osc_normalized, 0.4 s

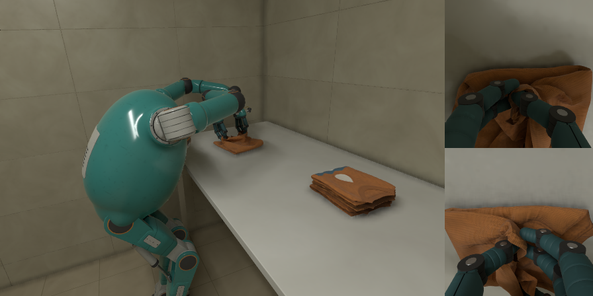R 428 179 56, 25 -17 -95, -11 97 -21, 0, tips 0 -5 146, 12 9 145, -12 8 148. L 569 208 53, 11 -25 -96, 12 -96 26, 0, tips 0 -2 144, 12 -8 148, -12 -13 144. Base. Camera -101 -1062 490, 36 87 -34, 92 -40 -5

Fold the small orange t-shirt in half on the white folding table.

[-0.002, 0.010, -0.021, -0.010, 0.007, -0.001, 1.00, 0.000, 0.000, 0.000, 0.000, 0.000, 0.000, 0.000, 0.000, 0.000, -0.002, 0.008, -0.021, -0.010, 0.000, 0.000, 1.00, 0.000, 0.000, 0.000, 0.000, 0.000, 0.000, 0.000, 0.000, 0.000, 0.000, 0.000, 0.000]
